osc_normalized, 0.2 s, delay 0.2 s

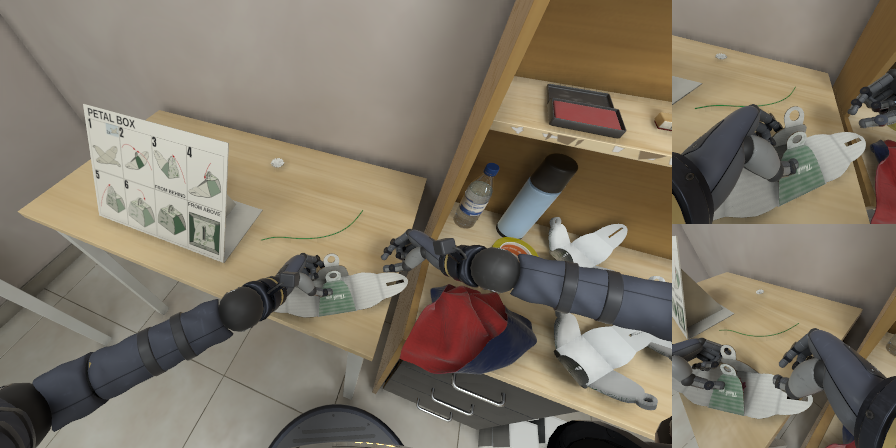R 453 -133 94, 0 67 -74, 100 0 0, 5, tips 15 32 124, 16 61 125, 6 43 74, -10 40 66, -21 39 60. L 441 2 44, 4 -72 -69, -100 -5 0, 25, tips 15 -19 124, 15 -74 125, 6 -43 74, -10 -41 66, -22 -39 59. Base. Head -3 52. Camera 125 -4 652, 62 -3 -79, -5 -100 0

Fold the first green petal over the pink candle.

[-0.052, 0.112, -0.104, -0.190, -0.013, 0.072, 0.47, 0.000, -0.010, 0.000, 0.006, 0.011, 0.000, 0.000, 0.000, 0.000, 0.000, 0.000, 0.000, 0.000, 0.000, 0.000, -0.001, -0.002, 0.000, 0.000, 0.000, 0.000, 0.63, -0.001, -0.040, -0.011, 0.000, 0.033, 0.001, 0.000, 0.001, -0.009, 0.000, 0.000, -0.013, 0.000, 0.000, 0.000, 0.000, 0.000, 0.000, 0.000, 0.000]
